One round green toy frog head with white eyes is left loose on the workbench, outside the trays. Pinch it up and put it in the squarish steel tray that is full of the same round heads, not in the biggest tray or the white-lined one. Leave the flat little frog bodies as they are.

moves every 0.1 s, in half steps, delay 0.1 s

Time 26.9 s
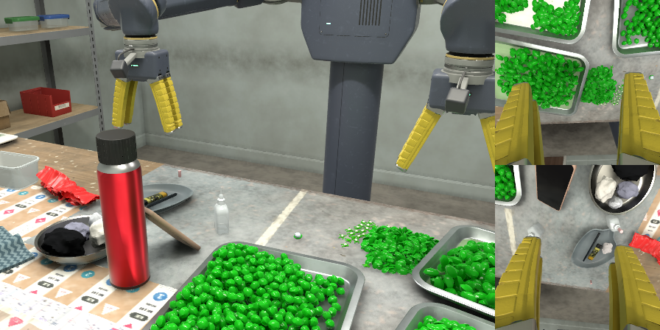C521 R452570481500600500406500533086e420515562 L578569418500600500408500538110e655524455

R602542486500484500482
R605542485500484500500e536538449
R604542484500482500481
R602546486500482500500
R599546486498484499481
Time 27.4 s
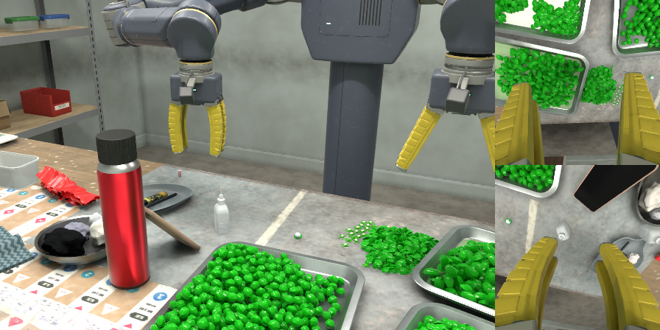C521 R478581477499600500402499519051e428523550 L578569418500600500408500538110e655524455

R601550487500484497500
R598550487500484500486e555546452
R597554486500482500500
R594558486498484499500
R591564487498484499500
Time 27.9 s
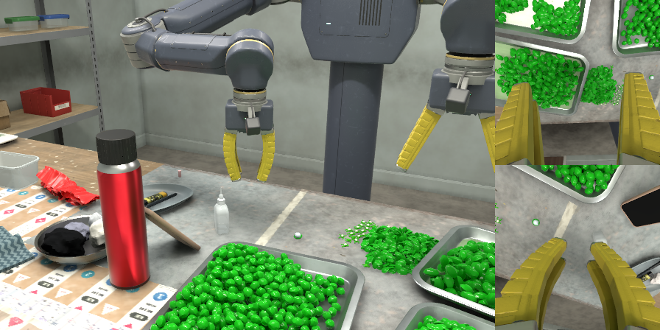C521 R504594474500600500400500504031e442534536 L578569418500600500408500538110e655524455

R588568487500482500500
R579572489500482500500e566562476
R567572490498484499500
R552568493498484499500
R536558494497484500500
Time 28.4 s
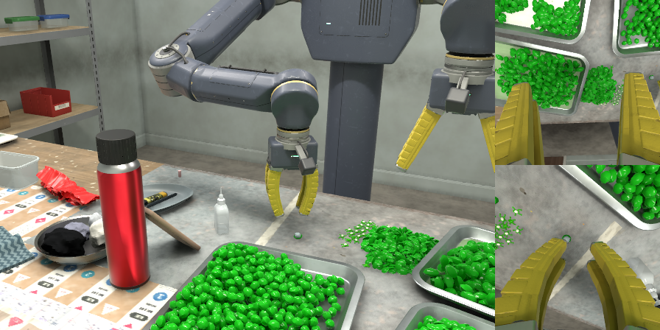C521 R524612471500600501401500489031e459548529 L578569418500600500408500538110e655524455

R521544496497486500500
R511532499498490499500
R506516499
hold
hold
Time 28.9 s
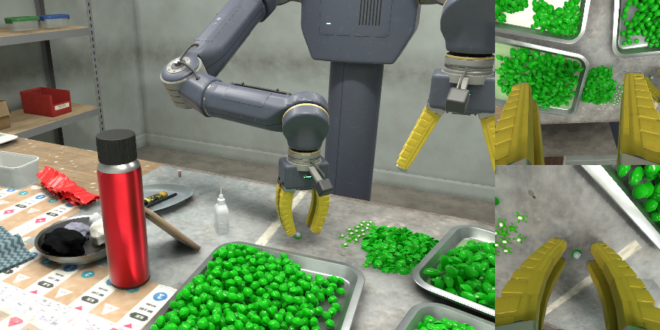C521 R529621470500600500402500480031e465555529 L578569418500600500408500538110e655524455

hold
R500512500500498500500
R502524501500496500500
R502532501500494500500
R502530501
R502524501499498502500
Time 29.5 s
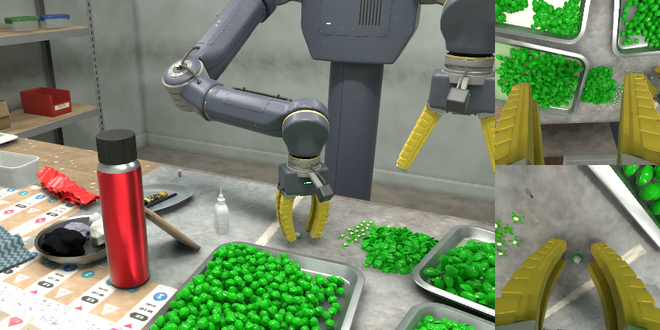C521 R529624470500600500402500478031e466557530 L578569418500600500408500538110e655524455

R500516500
R500510500
R500510500500500500490
R500510500500500500490
R500510500500500500490
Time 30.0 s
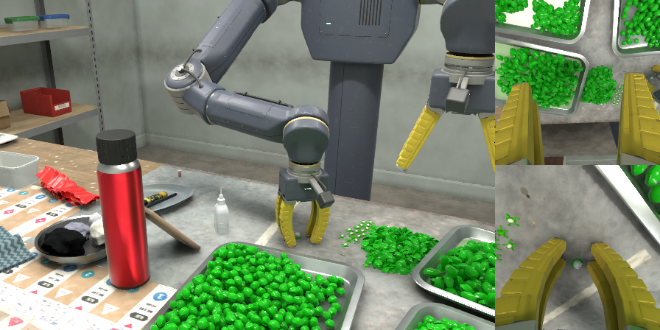C521 R529627471500600500403500477032e467559530 L578569418500600500408500538110e655524455

hold
R498510499500500500485
hold
hold
hold
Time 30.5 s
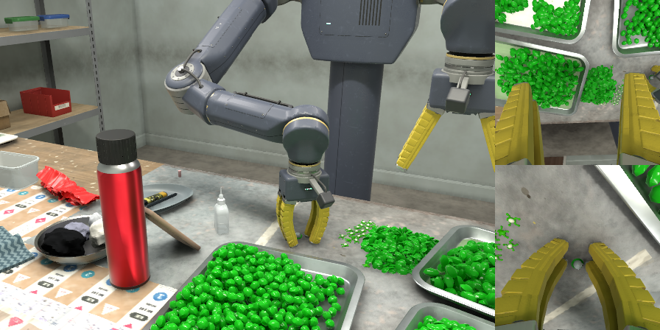C521 R529627471500600500403500477026e467559530 L578569418500600500408500538110e655524455

hold
hold
hold
hold
R500496500
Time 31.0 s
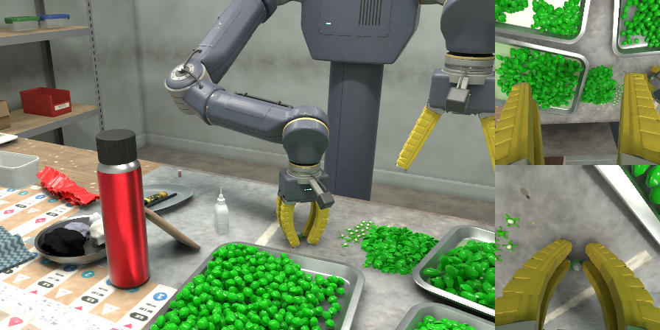C521 R529627470500600500403500477016e467559530 L578569418500600500408500538110e655524455

R500482500
R500464497
R498452490498500499500
R498444467496500499500e496474483
R497440443494500498500
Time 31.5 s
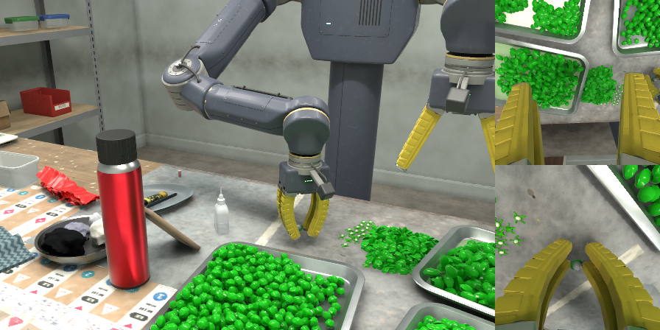C521 R529621470500600499403500477016e466555529 L578569418500600500408500538110e655524455

R497452422493500499500
R494470410491500498500
R495490405491500498500
R495502405491500498500
R494516415490500500500
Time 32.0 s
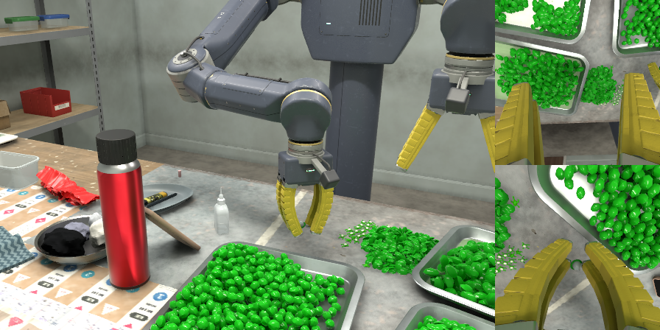C521 R527612451502600494403501477016e472549521 L578569418500600500408500538110e655524455

R494526428490500500500
R496532448490500500500
R498534465491500498500
R500528482493500499500
R498520490494500501500
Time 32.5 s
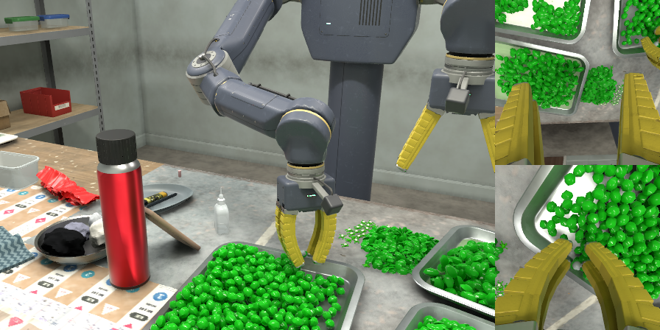C521 R527618434503599488403501477016e483550516 L578569418500600500408500538110e655524455

R500510497
hold
hold
R500504500500500500512
R500502500
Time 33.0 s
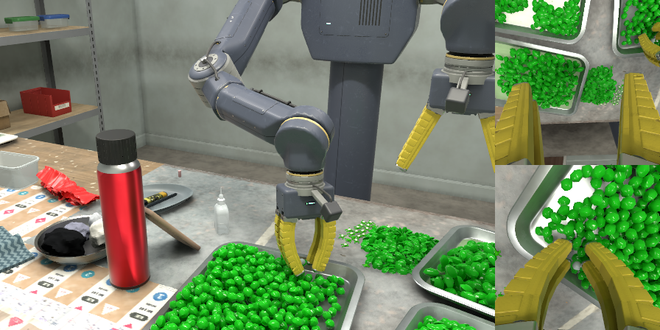C521 R526620433503599485403500477016e483552517 L578569418500600500408500538110e655524455

hold
hold
hold
hold
R500498500
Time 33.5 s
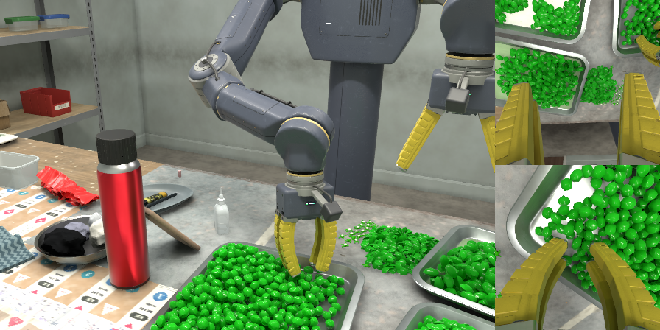C521 R526620433503599485403499477029e483552517 L578569418500600500408500538110e655524455

R502484501
R500466503501500498515
R499446507
R497432513500500500531
R499422520
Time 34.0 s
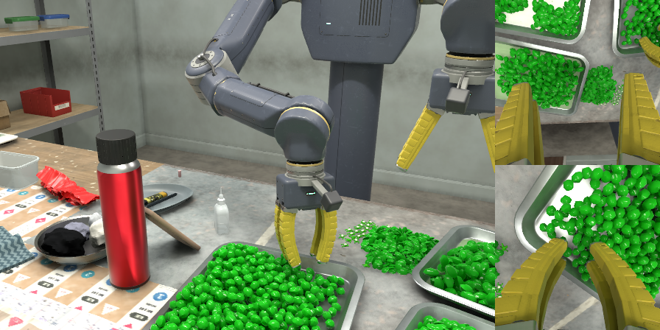C521 R526614434504599486403500477030e481549516 L578569418500600500408500538110e655524455

R500422528500500500540
R499430533501500498538
R498444534
R500460526
R499476517502500501500
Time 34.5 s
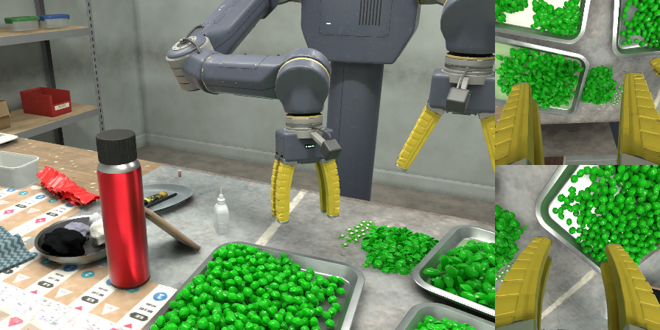C521 R526596441504599485403500477077e470542517 L578569418500600500408500538110e655524455

hold
hold
hold
hold
hold
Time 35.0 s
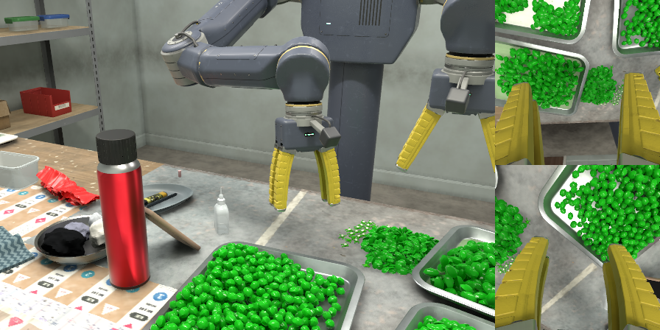C521 R526593443503599485403500477078e468540518 L578569418500600500408500538110e655524455

hold
hold
hold
hold
hold
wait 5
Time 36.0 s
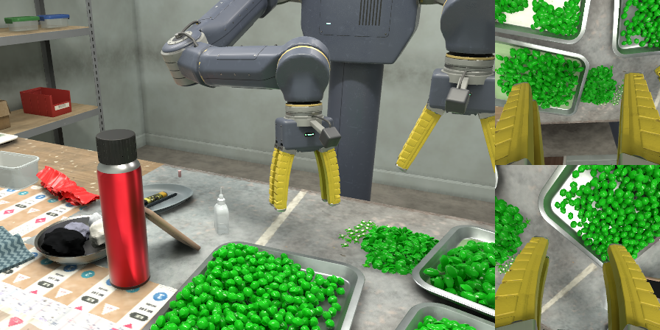C521 R526593443503599485403500477078e469540518 L578569418500600500408500538110e655524455

hold
hold
hold
hold
hold
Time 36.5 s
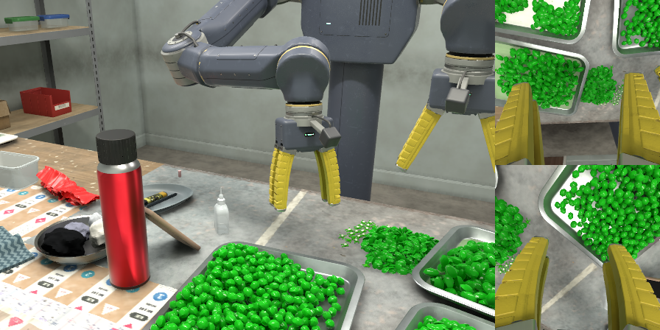C521 R526593443503599485403500477078e469540518 L578569418500600500408500538110e655524455

done
